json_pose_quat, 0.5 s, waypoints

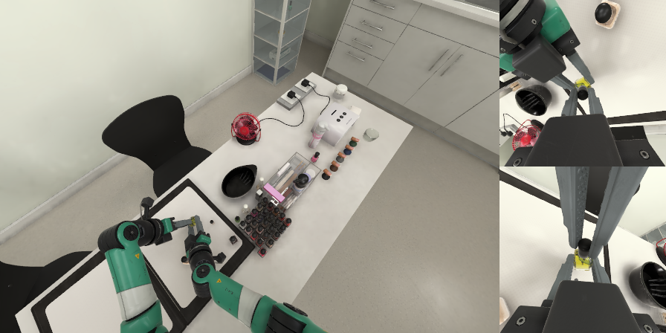R 448 147 49, 79 16 -59, 46 -79 40, 29. L 442 166 94, 21 -35 -91, -2 93 -36, 17. Base. Camera 261 -18 763, 44 -13 -89, -28 -96 0
{"right": {"position": [0.448, 0.147, 0.049], "rotation": [0.073, 0.833, 0.314, 0.449], "gripper": 0.029}, "left": {"position": [0.442, 0.166, 0.094], "rotation": [0.100, -0.028, 0.978, -0.182], "gripper": 0.017}, "base": [0.000, 0.000, 0.000]}

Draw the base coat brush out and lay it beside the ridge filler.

{"right": {"rotation": [0.073, 0.833, 0.314, 0.450], "gripper": 0.000}, "left": {"rotation": [0.018, -0.417, 0.885, -0.209], "gripper": 0.000}}
